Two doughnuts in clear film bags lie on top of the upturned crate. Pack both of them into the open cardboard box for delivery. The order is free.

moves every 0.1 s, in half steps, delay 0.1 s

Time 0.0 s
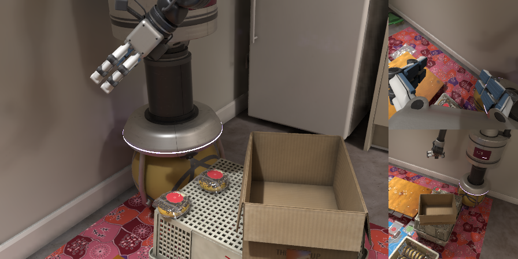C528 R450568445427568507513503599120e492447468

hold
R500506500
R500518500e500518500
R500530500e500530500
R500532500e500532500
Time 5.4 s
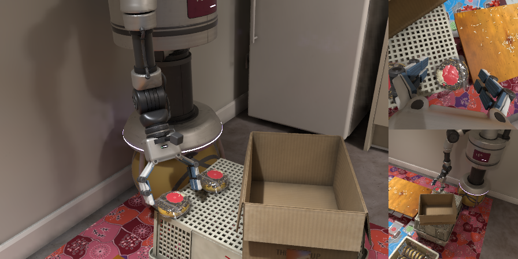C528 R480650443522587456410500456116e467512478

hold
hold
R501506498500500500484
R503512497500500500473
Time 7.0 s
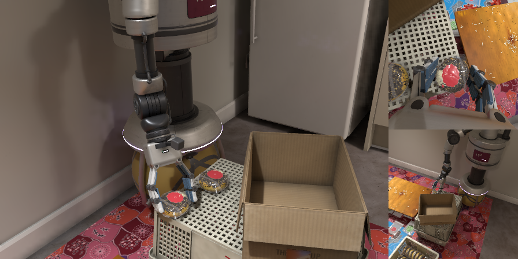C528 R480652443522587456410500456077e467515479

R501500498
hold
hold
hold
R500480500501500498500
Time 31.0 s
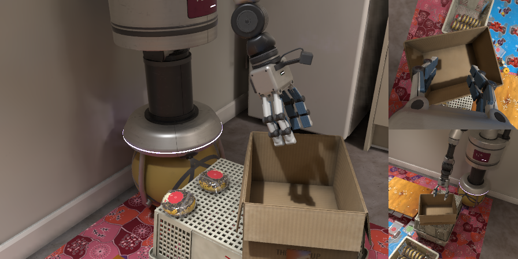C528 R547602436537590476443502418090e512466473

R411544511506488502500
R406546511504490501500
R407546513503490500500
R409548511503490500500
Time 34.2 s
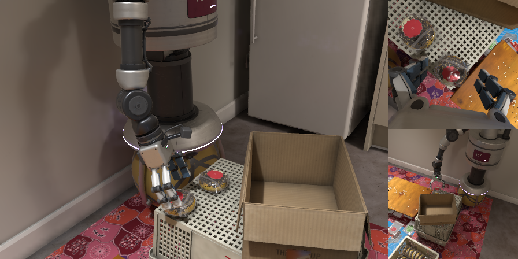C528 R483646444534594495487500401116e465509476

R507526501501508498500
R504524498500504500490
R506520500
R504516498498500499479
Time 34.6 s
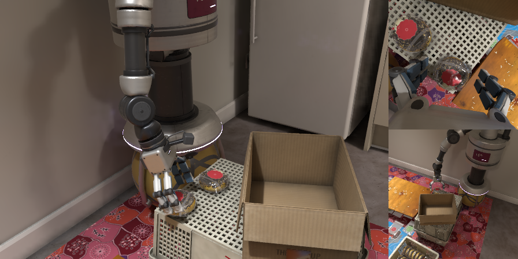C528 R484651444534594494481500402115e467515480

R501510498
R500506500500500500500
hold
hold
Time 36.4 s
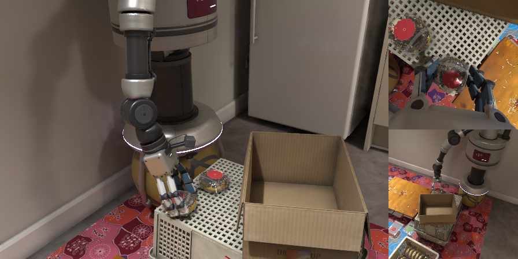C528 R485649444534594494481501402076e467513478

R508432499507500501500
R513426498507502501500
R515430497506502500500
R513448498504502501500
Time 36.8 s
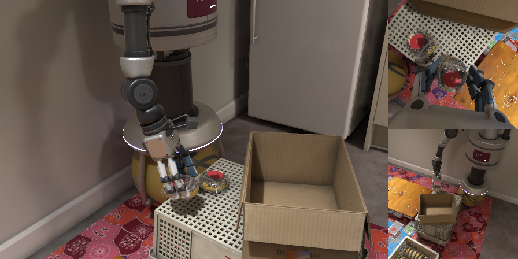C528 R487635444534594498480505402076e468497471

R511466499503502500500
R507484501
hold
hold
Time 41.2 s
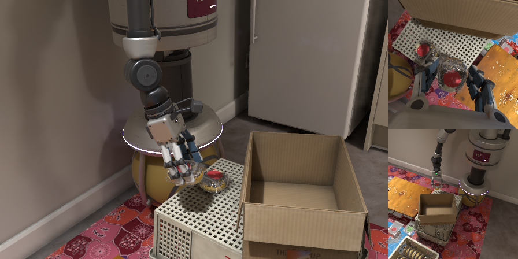C528 R491624443533594498476506403076e473483467

R563426488496514505500
R573430486495518506500
R581438485495520506500
R589446482493520508500
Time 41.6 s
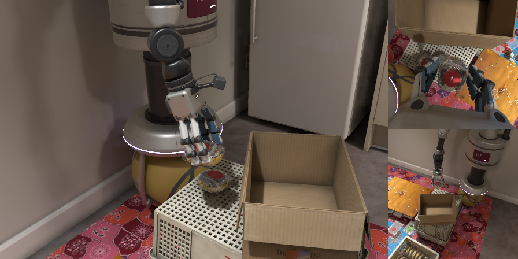C528 R505609440529595491465502406076e487467466

R594456480493522508500
R595468482492524506500
R592484482493526505500
R591502481493526505500
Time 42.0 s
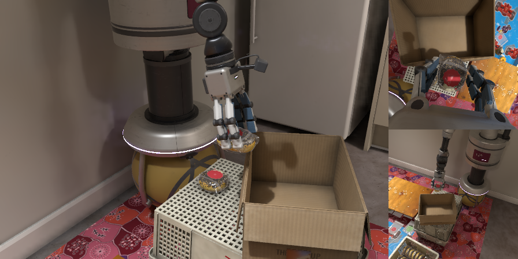C528 R522601436522596483451495413076e502461469

R585534481495526503500
R574562485496524502500
R553584488497520500500
R536596489497516500500
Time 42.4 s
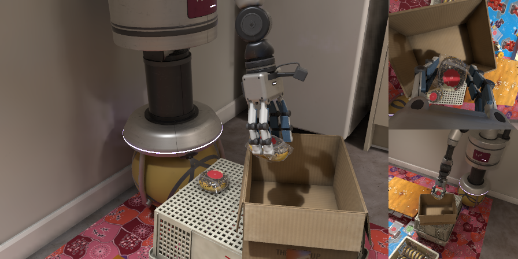C528 R542610433514596476435491425076e519474476

R521604491496512499500
R512604489495508496500
R502600491494506498500
R498594493493504496500
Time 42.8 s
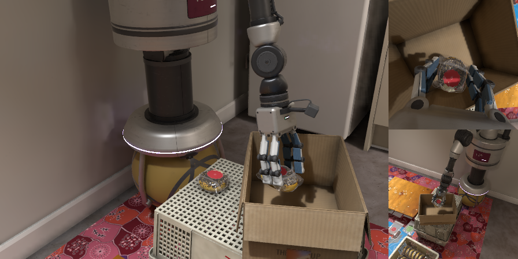C528 R546631432513595472429489431076e519499482

R497574495493502496500
R494556495493500496500
R498540493
R497532497497500497526
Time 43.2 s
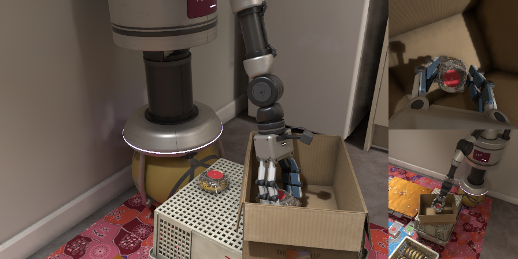C528 R545644431514594468428487432076e516512487

R498518496
R497506497498500499500
hold
hold
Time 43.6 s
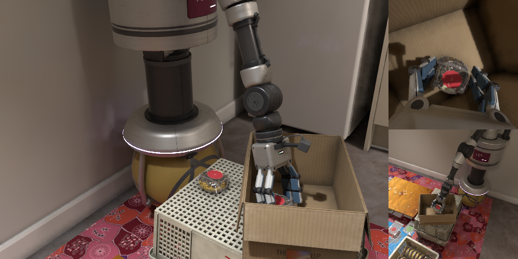C528 R545648431515593466427487432096e514519491

hold
hold
hold
hold
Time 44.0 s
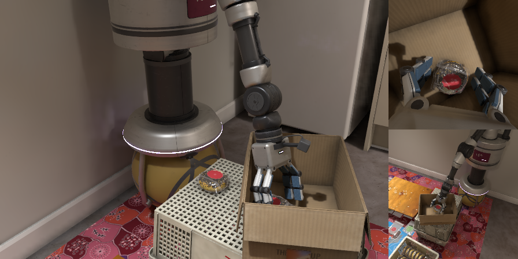C528 R545648431515593466427487432102e514519491

R503480500502500501500
R508458499506500502500
R513430500507498501500
R509414508509496502500
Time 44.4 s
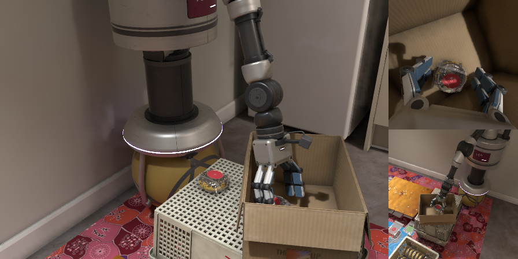C528 R546644430515593468428488432102e516513488

R506398511508496499500
R498396524507494498500
R480402538505490494500
R463412550504488493514
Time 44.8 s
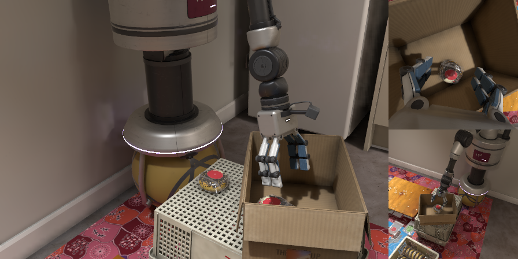C528 R547622433517595474431492428102e520482477

R444436562504488493500
R430460569503488490500
R420486571502490489500
R419502570501494490500
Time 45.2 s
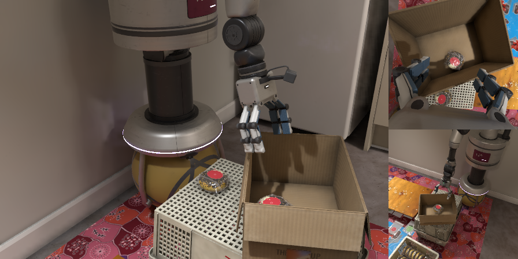C528 R534610446525594477436498423117e511468472

R417518571499496492500
R417528569499500492500
R422542562497504492500
R429554558495506493500
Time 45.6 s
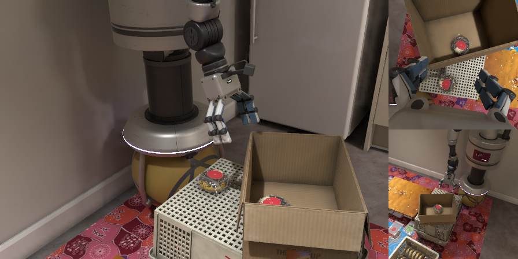C528 R517614461532592476438502422116e497475468

R440572548497508495500
R453584536495508496500
R470586522496508499500
R484582513497506500500
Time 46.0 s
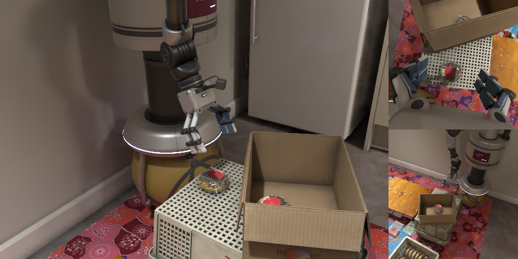C528 R507627469535590472434502425116e487489469

R494566500497504500500
R500550500
R503538497
R504530495499500502500
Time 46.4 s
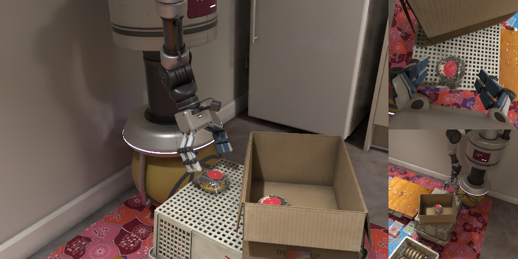C528 R505643471534589469432501427116e485506474

R503516497
hold
hold
R504500498500496500500
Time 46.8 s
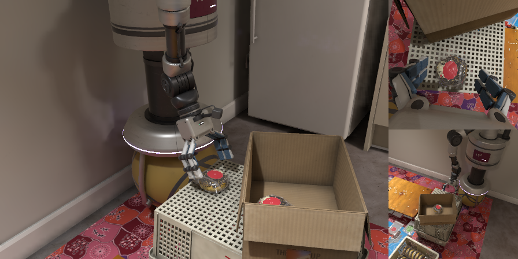C528 R505646470534589469432500427116e485508475

R507500495500492500500
R507500495500490500500
R505500497500492500500
R504502498
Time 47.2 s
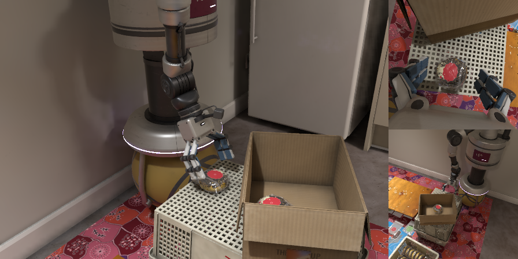C528 R507646469535589471436500423116e485508475

hold
R500500500
hold
R500502500
R503516497
R504530495
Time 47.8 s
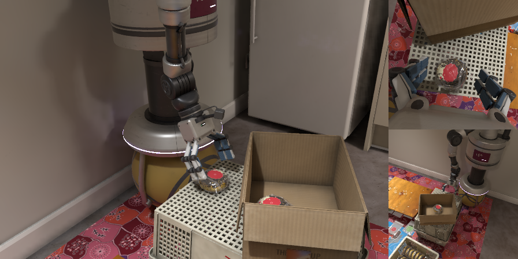C528 R507646469535589471437500423116e486509476

R503524497
hold
R500500500
hold
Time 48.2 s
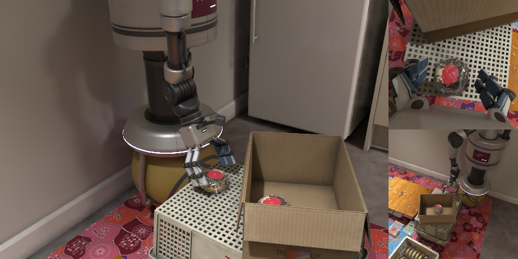C528 R507650469535589471437500423116e486512477

R500502500500500500484
R501506498
R501512498500500500473
R503512497
R503508500
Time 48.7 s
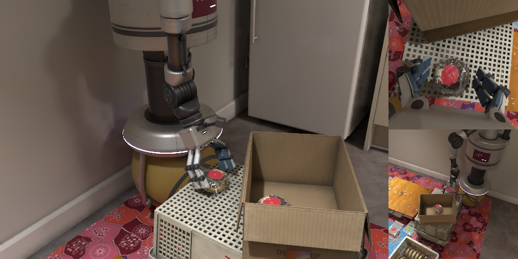C528 R508652468536589471437500423100e486513478

hold
hold
R500500500500500500486
hold
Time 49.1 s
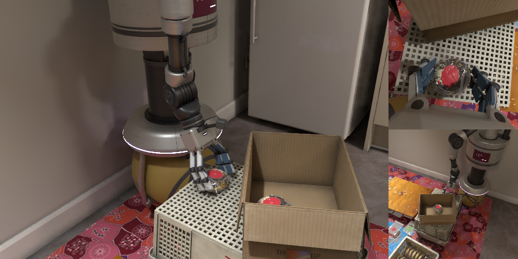C528 R508653468535589471437500423087e486514478

hold
hold
hold
hold
R497486503
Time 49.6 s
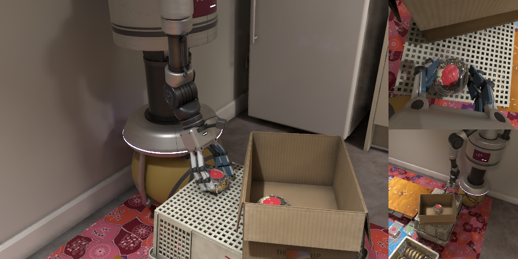C528 R508653468535589471437500423076e486514478

R493468505503500500500
R493448505
R492436506506498500500
R491432508
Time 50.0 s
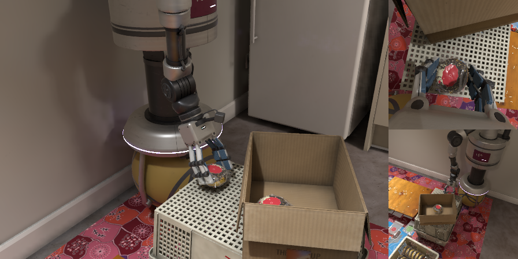C528 R507645469536589472437501422076e485504473

R492436506503498500500
R495450506503498500500
R497466503
R499484502
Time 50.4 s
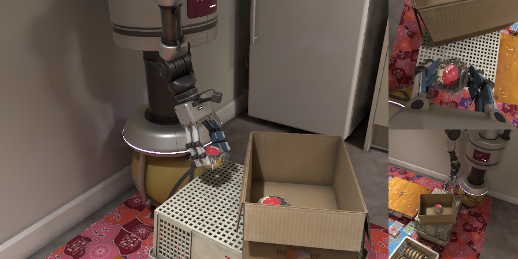C528 R505633471536590475438503422076e483495470

hold
hold
hold
hold
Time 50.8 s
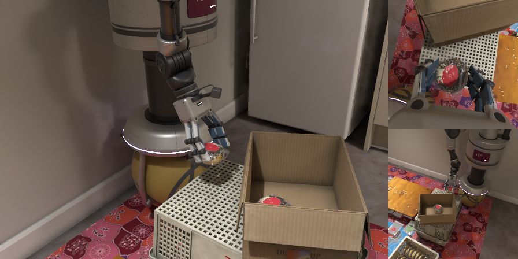C528 R505631471536590475438503422076e483493469

hold
hold
hold
hold
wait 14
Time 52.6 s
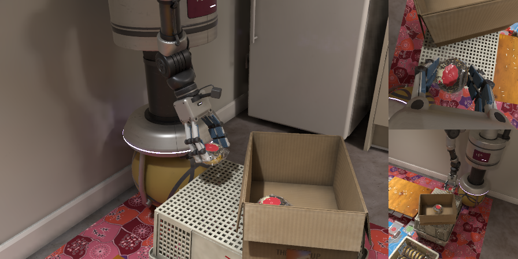C528 R505631471536590475438503422076e483493469

hold
hold
hold
hold
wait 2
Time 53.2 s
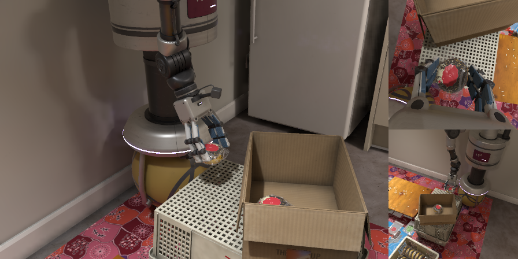C528 R505631471536590475438503422076e483493469

hold
hold
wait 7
R499476502
R499448504503498500500
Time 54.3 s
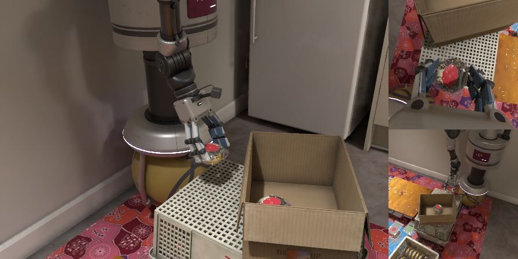C528 R505631471536590475438503422076e483492469

R500418503503496500500
R506402502501494498500
R517394499498492499500
R531396492498490499500
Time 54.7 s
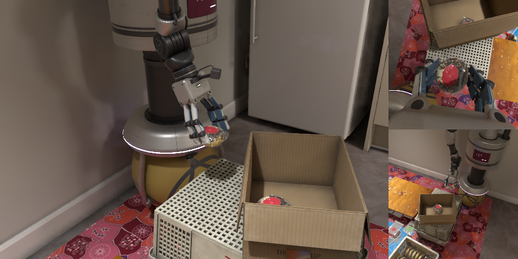C528 R506613472537590477440504420076e484472466

R556412477500486500500
R580440466500482500500
R596478456500482500500
R599510453500486503500
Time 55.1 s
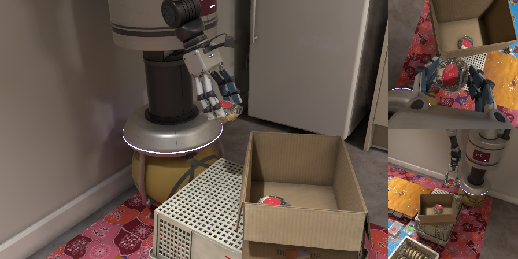C528 R516597467539590480448504415076e494458468

R599534453500490503500
R594546455499494502500
R589556455497498503500
R586562455496500505500
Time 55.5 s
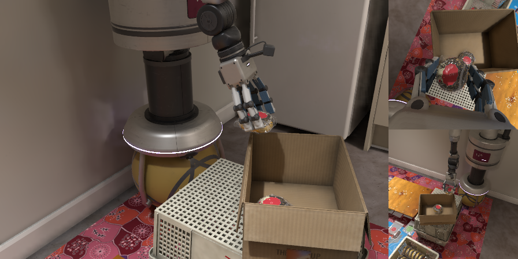C528 R539605456538591483455503411076e514466473

R579568460495500503500
R575576462495502503500
R564586468493504502500
R556592472490504502500
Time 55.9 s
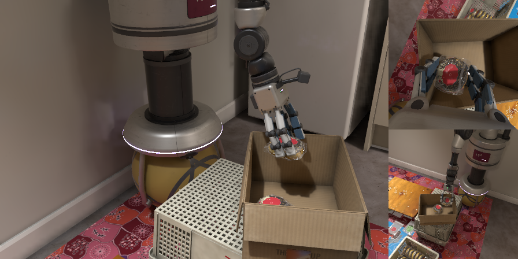C528 R556620448535592480454498411076e523485480

R541598477490506499500
R530592481489506498500
R516578490491504498500
R508558494491502498500
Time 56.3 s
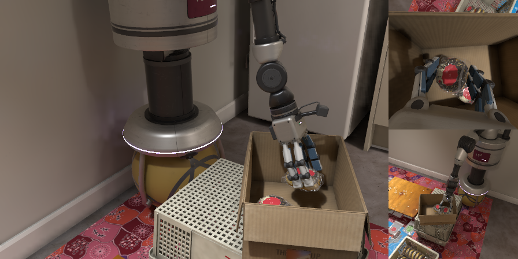C528 R564640444534590473451492413076e523508489

R502544494493502496500
R500532497494502498526
R498518496
R498506499
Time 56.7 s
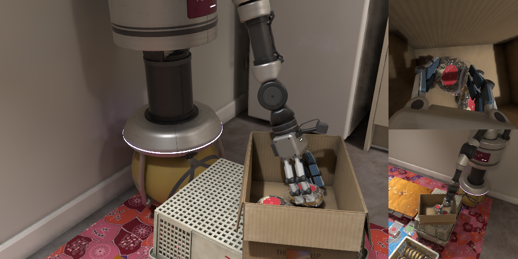C528 R565648443535589469450489414079e520519495

hold
hold
hold
hold
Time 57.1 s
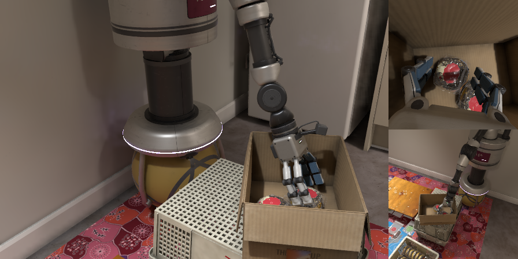C528 R565648443535588469450489414102e520519495

hold
hold
R497482497503500500500
R494460495504498501500
R492430493507498501500
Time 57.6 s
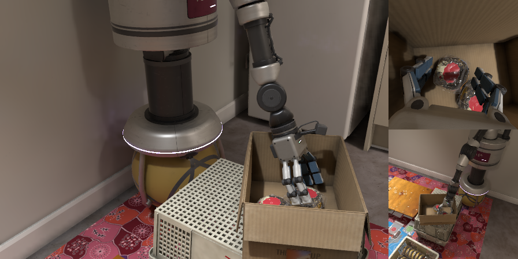C528 R564646443535589470450490414102e521513491

R487410500509498502500
R486394504509496502500
R483388514510496501518
R485384524510496498500
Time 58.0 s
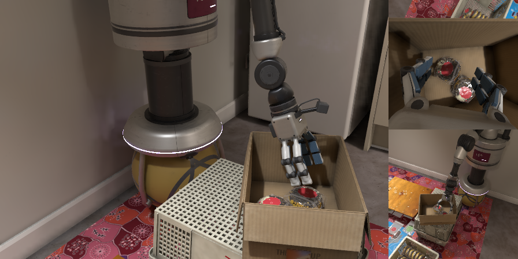C528 R562629442534590474452493413102e524495483

R485388529508496499500
R487400534507496498500
R490416533507498498500
R491438529
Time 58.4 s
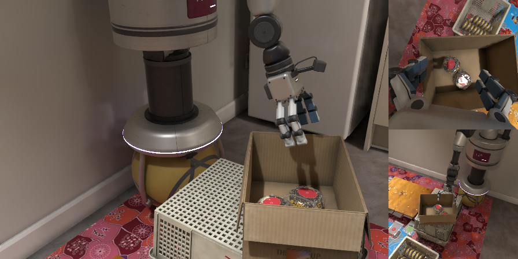C528 R559606448536591480454499411120e525468479

R496458520503498500500
R498480511
hold
hold
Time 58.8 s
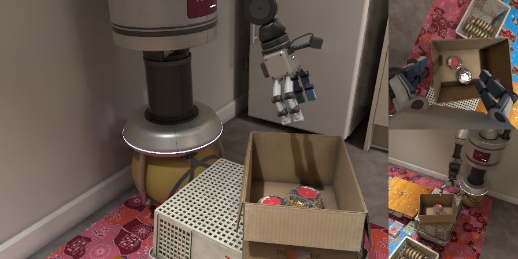C528 R558596452537591482455501411120e524458480

hold
hold
hold
hold
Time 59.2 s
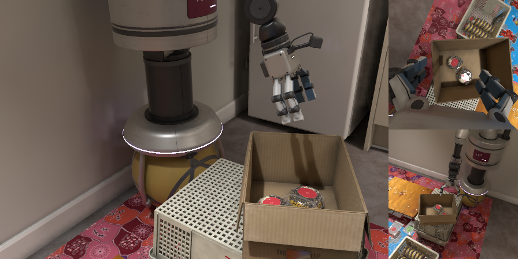C528 R558596452537591482455501411120e524458480

hold
hold
hold
hold
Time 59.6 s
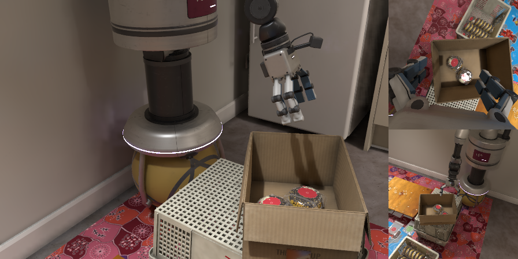C528 R558596452537591482455501411120e524458480

done
